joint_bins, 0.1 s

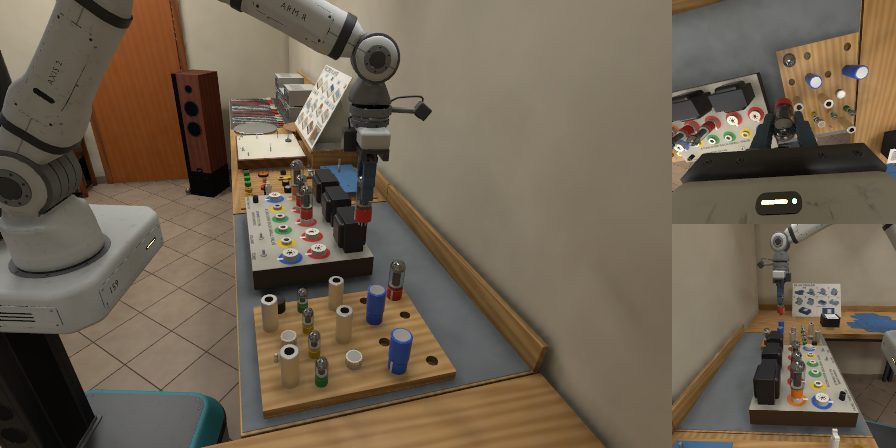R joints -3 30 86 -1 64 -5, 640 29 257, 0 -1 -100, 15 -99 1, 30. Torso joints 507. Base. Camera 589 -606 532, 0 88 -48, 100 2 3

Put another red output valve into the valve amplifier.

120 123 137 127 125 133 3 128 128 128 128
